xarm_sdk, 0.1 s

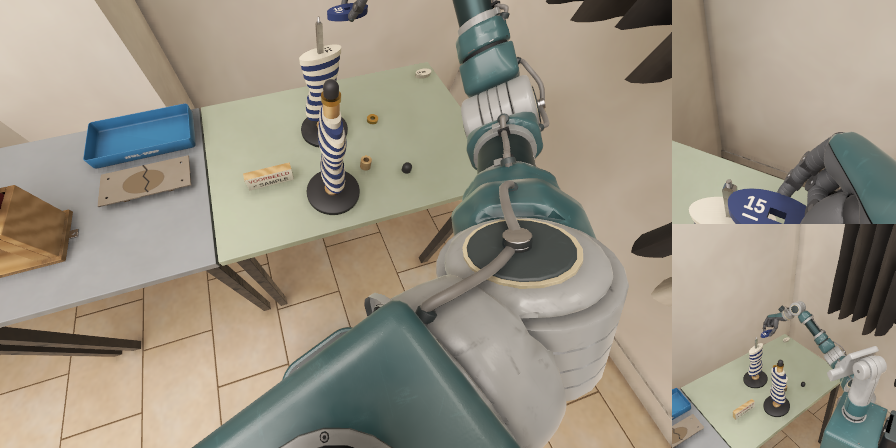R 638 -440 345, 14 46 -88, 96 -29 0, 21, tips 15 22 124, 15 70 125, 7 45 62, -10 42 56, -22 42 51. Base. Head -34 63. Camera 105 -42 652, 37 -25 -89, -57 -82 0
arm.set_servo_cartesian([638.0, -439.6, 344.8, 179.8, -28.9, 73.2])
arm.set_gripper_position(183)
arm.move_thumb(14.8, 21.9, 124.1)
arm.move_index(15.1, 70.0, 125.0)
arm.move_middle(6.7, 45.0, 62.5)
arm.move_ring(-10.0, 42.2, 55.9)
arm.move_little(-21.9, 41.7, 51.2)
base.move(0.0, 0.0, 0.0)
head.move(-34.5, 63.1)

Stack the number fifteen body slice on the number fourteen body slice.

arm.set_servo_cartesian([666.3, -404.1, 358.2, 179.3, -28.8, 80.1])
arm.set_gripper_position(46)
arm.move_thumb(17.0, 41.3, 119.4)
arm.move_index(17.7, 51.0, 119.8)
arm.move_middle(6.7, 45.1, 62.4)
arm.move_ring(-10.1, 42.4, 55.5)
arm.move_little(-21.2, 40.9, 51.4)
base.move(0.1, 0.0, 0.0)
